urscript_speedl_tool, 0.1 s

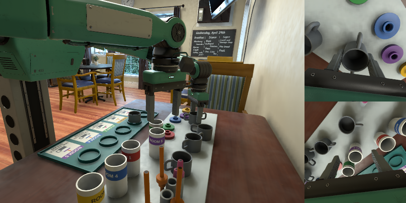R 35 168 447, 0 100 1, -82 1 -57, 77. L 200 281 715, 0 100 0, -19 0 98, 56. Base. Camera 326, 1 28 96, 100 -2 0

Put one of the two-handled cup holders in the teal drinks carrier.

speedl(in_tool([0.000, 0.000, 0.000, 0.00, 0.00, 0.00]), a=5) # right
rq_move(77) # right
speedl(in_tool([0.149, 0.096, -0.075, 0.00, 0.00, 0.41]), a=5) # left
rq_move(144) # left
set_base([0.000, 0.000, 0.00])
